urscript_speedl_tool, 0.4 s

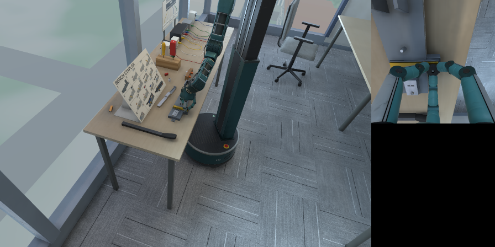R 75 981 1077, 0 100 -1, 66 0 -75, 17, tips 0 -17 152, 15 9 152, -14 8 152. Base. Camera 1024, 5 72 69, 100 -7 0

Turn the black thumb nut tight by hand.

speedl(in_tool([0.000, 0.000, 0.000, 0.01, -0.01, 2.14]), a=5)
rq_move(251)
set_thumb([0.000, 0.000, 0.000])
set_index([0.000, 0.000, 0.000])
set_middle([0.000, 0.000, 0.000])
set_base([0.000, 0.000, 0.000])
